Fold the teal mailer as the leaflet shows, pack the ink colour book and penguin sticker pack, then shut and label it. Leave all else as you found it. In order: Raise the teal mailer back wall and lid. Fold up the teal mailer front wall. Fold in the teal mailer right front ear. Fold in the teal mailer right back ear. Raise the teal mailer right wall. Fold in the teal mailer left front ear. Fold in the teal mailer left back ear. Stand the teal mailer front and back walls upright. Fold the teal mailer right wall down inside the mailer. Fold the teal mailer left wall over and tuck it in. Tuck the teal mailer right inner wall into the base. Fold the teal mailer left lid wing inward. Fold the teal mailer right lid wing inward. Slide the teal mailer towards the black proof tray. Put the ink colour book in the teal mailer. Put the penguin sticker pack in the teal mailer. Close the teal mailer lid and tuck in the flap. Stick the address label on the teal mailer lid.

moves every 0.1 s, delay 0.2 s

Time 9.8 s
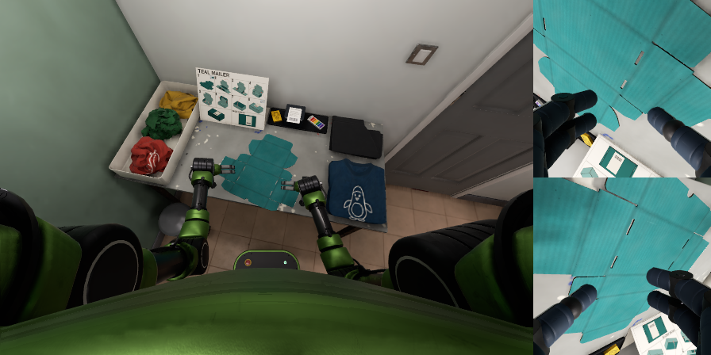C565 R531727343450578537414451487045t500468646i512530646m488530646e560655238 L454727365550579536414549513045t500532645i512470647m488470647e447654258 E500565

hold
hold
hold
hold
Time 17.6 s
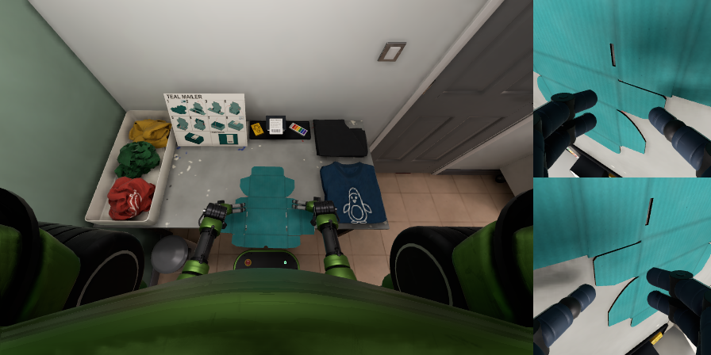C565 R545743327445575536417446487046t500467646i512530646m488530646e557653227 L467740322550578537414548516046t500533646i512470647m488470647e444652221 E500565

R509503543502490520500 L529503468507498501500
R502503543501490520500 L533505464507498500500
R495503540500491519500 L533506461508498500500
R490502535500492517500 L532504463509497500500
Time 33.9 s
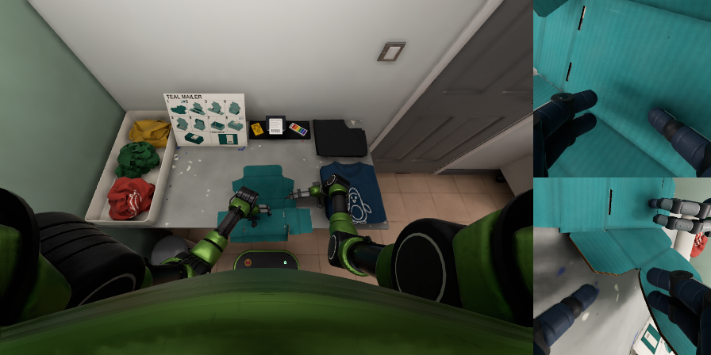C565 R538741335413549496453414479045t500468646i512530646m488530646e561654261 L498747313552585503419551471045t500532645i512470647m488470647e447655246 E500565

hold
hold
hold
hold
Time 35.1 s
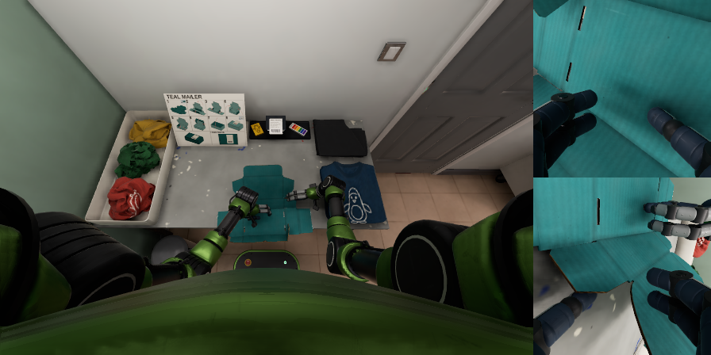C565 R534740331414551495450415484045t500468646i512530646m488530646e560654258 L498747313552585503419551471045t500532646i512470647m488470647e447655246 E500565

R475484479
R470491485498499499500t500502499
R467499491500499500500
R466504498500499500500
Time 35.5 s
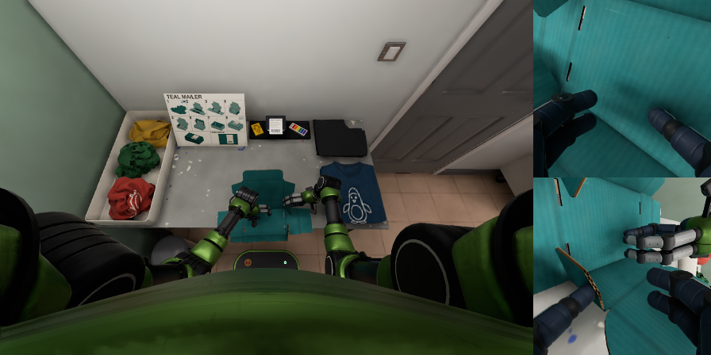C565 R528733322417555488446416495046t500467645i512530646m488530646e558655249 L498747313552585503419551471045t500532646i512470647m488470647e447655247 E500565

R467508507497500499500t500502500
R469511514494500499500t500502500 Lt500520501
R475513520490500499500
R481512522488500499500
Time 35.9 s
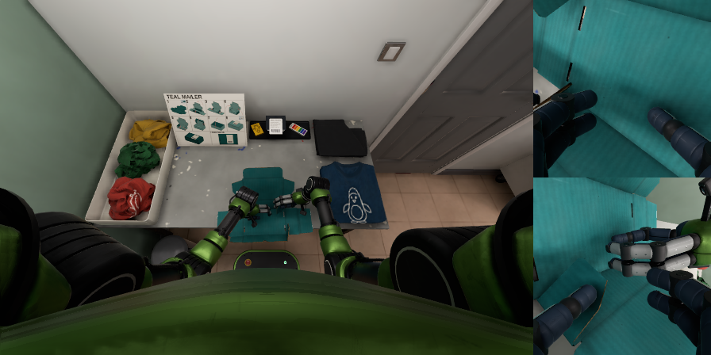C565 R517734322418555487445417496045t500468645i512530646m488530646e558655248 L498747313552585503419551471045t500532646i512470647m488470647e447655247 E500565

R491507519490500500500
R499498513496500500500
R510482504505500500500
R517466497513500500500t500499500
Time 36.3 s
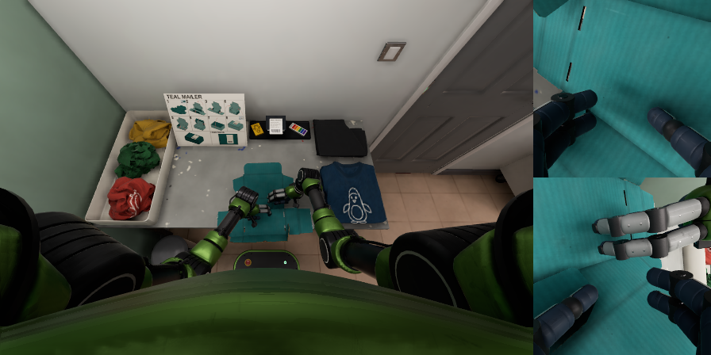C565 R511738328418554481444417506044t500470645i512530646m488530646e556653264 L498747313552585503419551471045t500532646i512470647m488470647e447655246 E500565

R521460492514500500500
R520464492512500500500
R518478493508499498500
R516491493506498495500
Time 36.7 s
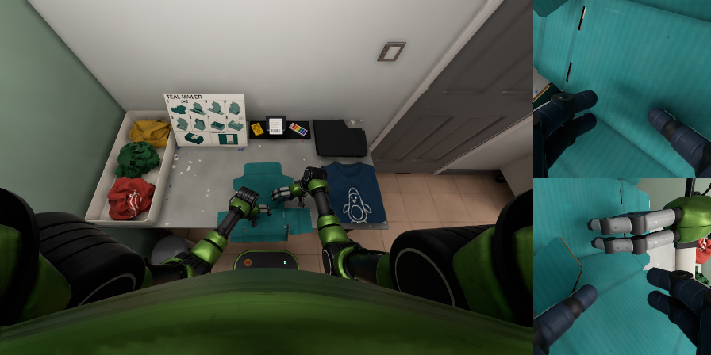C565 R516729328418555486444417498044t500469645i512530646m488530646e557655255 L498747313553585503419551471045t500532646i512470647m488470647e447655246 E500565

R518502487509496487500
R522509479514494478500
R530511469521491469500
R537511461526489464500
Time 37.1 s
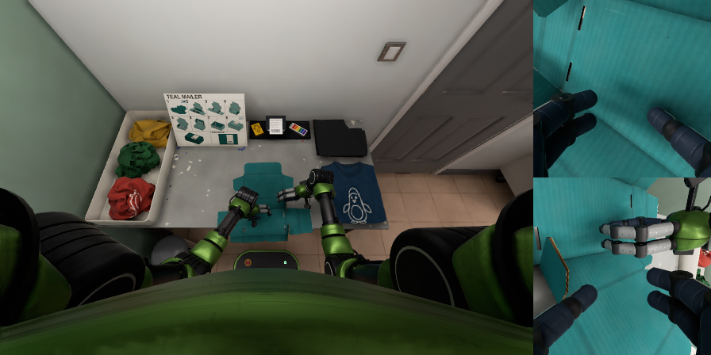C565 R522724326421561489440421489044t500469645i512530646m488530646e558655247 L498747313553585503419551471044t500532646i512470647m488470647e447655246 E500565

R541512456529487461500
R542515453530484461500
R541519453530483464500
R539522453528482468500
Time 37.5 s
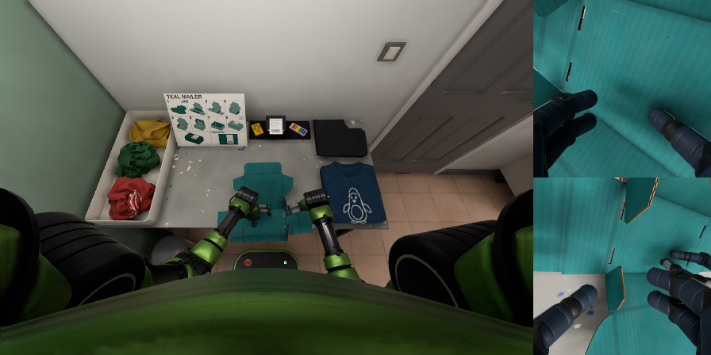C565 R537730313457590505416463460044t500469645i512530646m488530646e562653225 L498747313553585503419551471045t500532646i512470647m488470647e448655247 E500565

R538523457527482472500
R539522462525483474500
R538519470522485478500
R535515478518489483500
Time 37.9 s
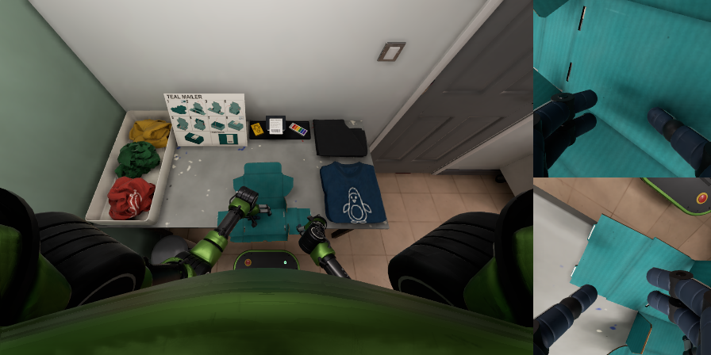C565 R551738298489595530422511438044t500469645i512530646m488530646e579644207 L498747313553585503419551472045t500532646i512470647m488470647e447655247 E500565

R522511487510495490500
R509508493501502496500
hold
hold
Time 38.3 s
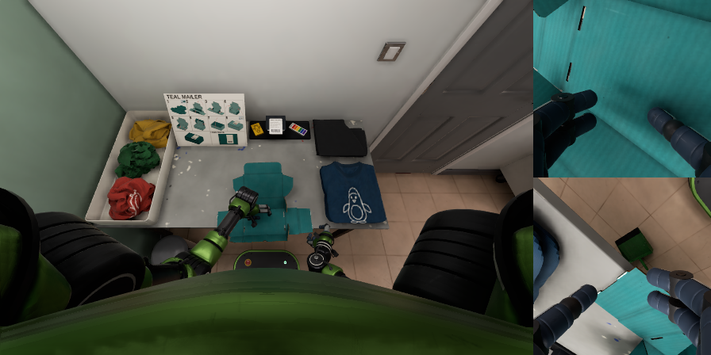C565 R562743291502588547434536434044t500469645i512530646m488530646e596640212 L498747313552585503419551471045t500532646i512470647m488470647e447655247 E500565

hold
R499500500
hold
R499504501500498499500
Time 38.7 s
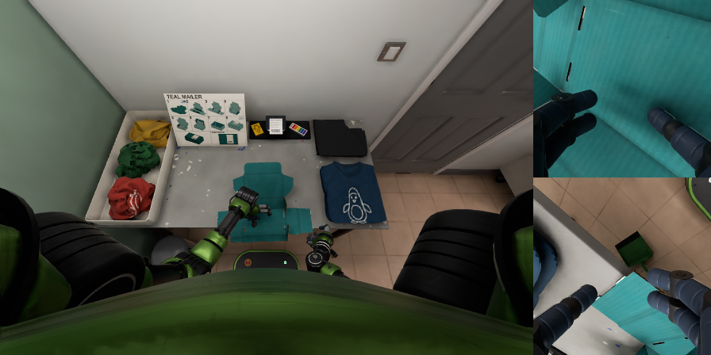C565 R562743290503590544432535435044t500469645i512530646m488530646e596641214 L498747313553585503419551471045t500532646i512470647m488470647e447655247 E500565

R498521503504489494500t500504499i500497499m500497499
R496539505509480489500t500502500i500498500m500498500 Lt500520500
R494540510514479489500t500506499i500495499m500495499
R494528515518485493500t500500501i500499501m500499501
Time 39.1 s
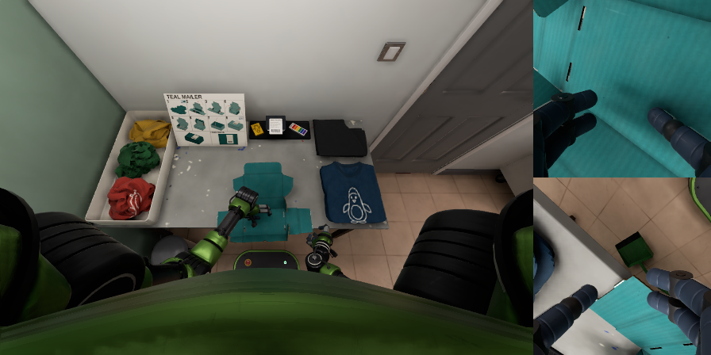C565 R562747291504588546437538432042t500470645i512529646m488529646e595641215 L498747313552585503419551472045t500532646i512470647m488470647e447655247 E500565

R495507518521494499500t500504500i500497500m500497500 Lt500520501
R497493517522499502500t500498501i500501501m500501501
R500483514516502502500i500501500m500501500
R502479509508503501500
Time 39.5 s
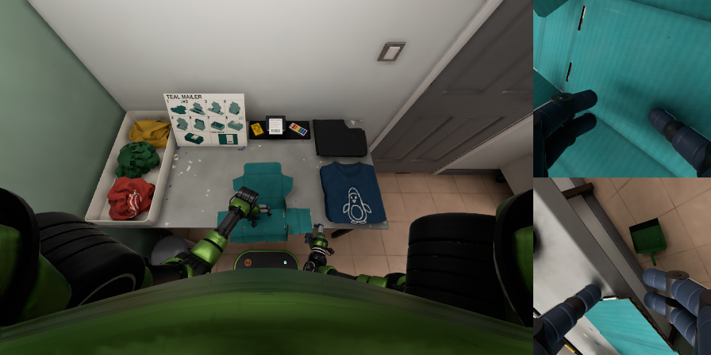C565 R560756295501578562452555432037t500473645i512527646m488527646e592648232 L498747313552585503419551471045t500532645i512470647m488470647e447655246 E500565

R503470503500503500500
R500460499496501500500m500494499
R493452498495499502500m500491499 Lt500519502
R486450498496496504500
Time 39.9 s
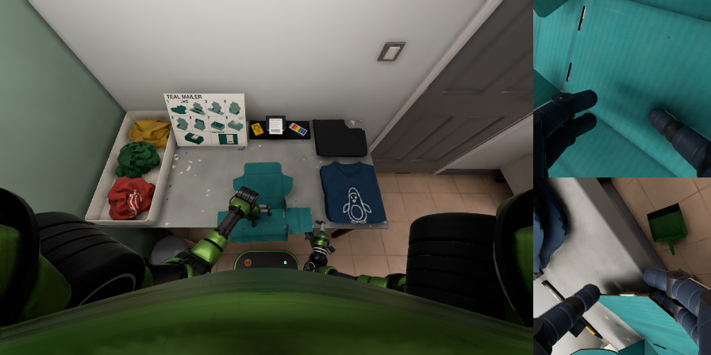C565 R561748299502570571449562440042t500471646i512528646m488533647e592648232 L498747313553585503419551472045t500532645i512470647m488470647e447655247 E500565

R477453500496494507500m500494499
R470459501496493509500
R465468501496493511500
R463477501496493513500m500498500
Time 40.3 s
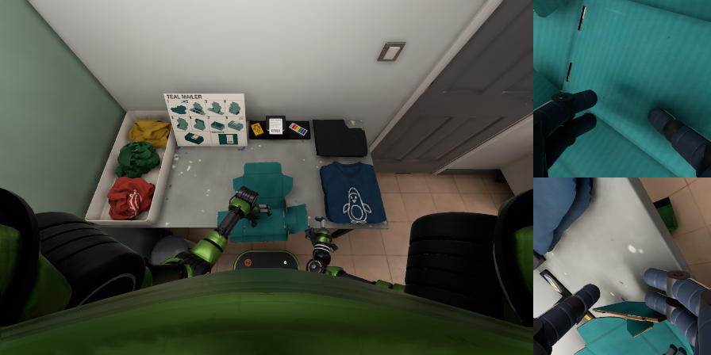C565 R556732298495574567449556434039t500471646i512528646m488527646e604640226 L498747313552585503419551471045t500532645i512470647m488470647e447655247 E500565

R465487503494495515500m500499500 Lt500519502
R470495506492498516500
R477500511490504518500m500501500
R484502515488508519500
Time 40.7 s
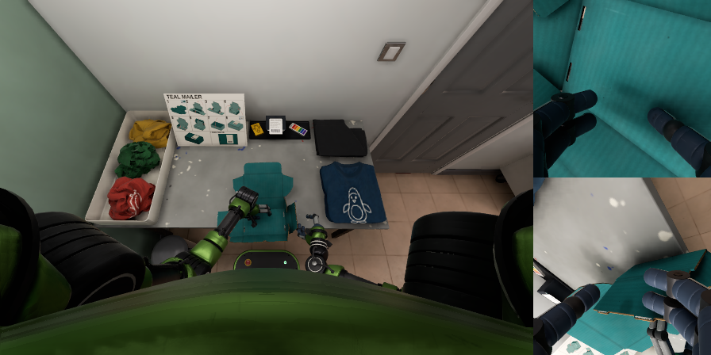C565 R544724299479576561447544428038t500471646i512528646m488525646e607637222 L498747313552585503419551471045t500532645i512470647m488470647e447655247 E500565

R489503516485513521500m500502500
R490505514479518522500
R489508510474522522500m500502501
R486509503468524522500m500502501
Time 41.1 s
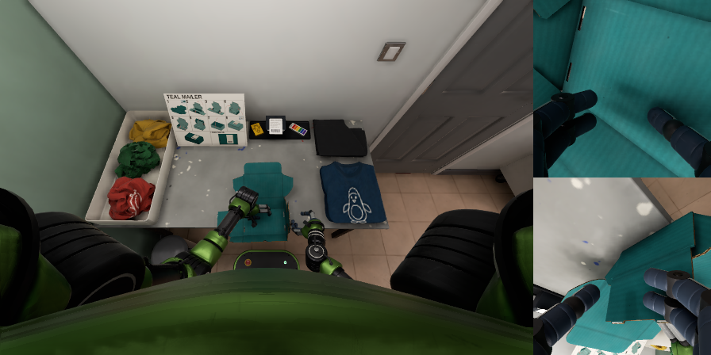C565 R539725303467579553432519429039t500471646i512528646m488526646e593639206 L498747314552585503419551472045t500532646i512470647m488470647e447655247 E500565

R482509497465526521500
R478507491463528518500m500502500
R476506490465528512500
R477506496472525505500
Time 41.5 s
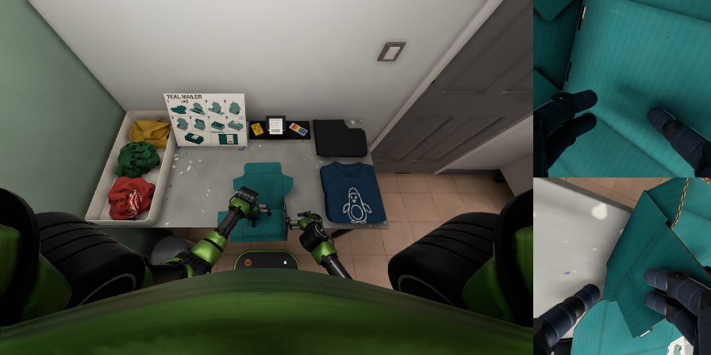C565 R536728304460584537416482449040t500471646i512528646m488527647e579643205 L498747313552585503419551471044t500532646i512470647m488470647e447655247 E500565

R478508502481520500500
R479512504488512498500
R482513502493506497500m500499500
R488510500497500498500i500503501m500499500
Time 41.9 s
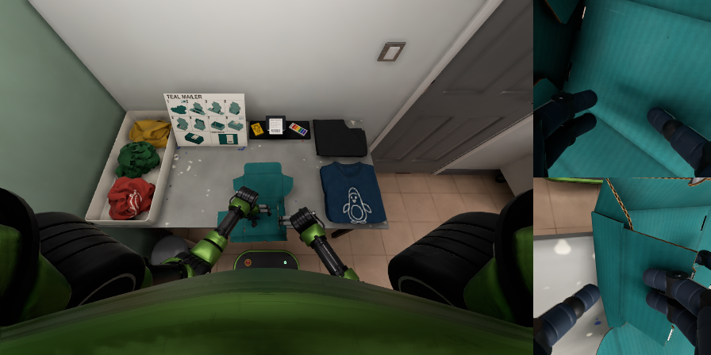C565 R527731303460590519408462488040t500471646i512526646m488529647e574649216 L498747313552585503419551471044t500531646i512470647m488470647e447655247 E500565

R498498500500498498500 Lt500520501
R510478499502497499500
R518461499i500504501
R518454499i500504501
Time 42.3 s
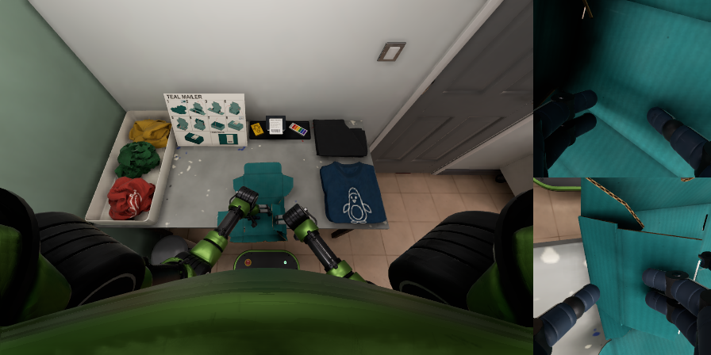C565 R524733303462591517408463491039t500471646i512526646m488528647e572651222 L498747313552585503419551471044t500531646i512470647m488470647e447655247 E500565

R513455500501500500500
R505461500
R500470500i500501500
R496484500i500499500
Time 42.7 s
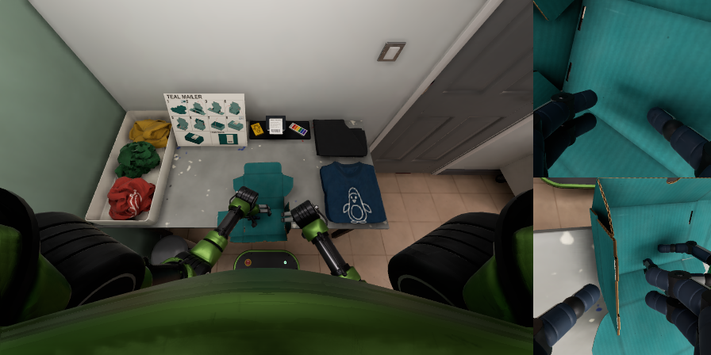C565 R530718303462591518408463489041t500471646i512530647m488528647e573649216 L498747313552585503419551471044t500531646i512470647m488470647e447655247 E500565

R495495501i500498500
hold
Lt500520500
hold
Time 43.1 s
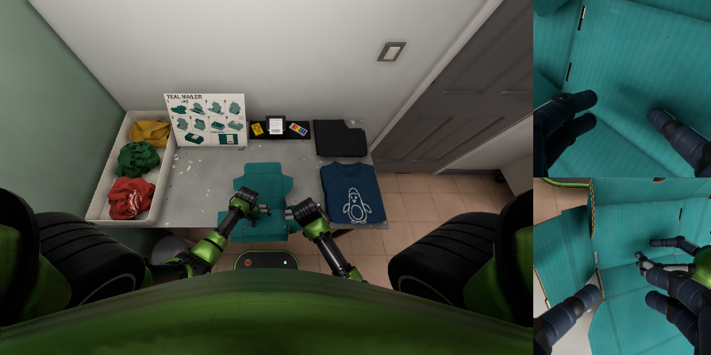C565 R529712303462591518408463489041t500471646i512529647m488528647e574649215 L498747313552585503419551471044t500531646i512470647m488470647e447655247 E500565

hold
hold
R489513501500500502500 L498494497
R478526502499500504500 L497483497500498500500
R471535503499499505500 L492479491498496500500t500517501
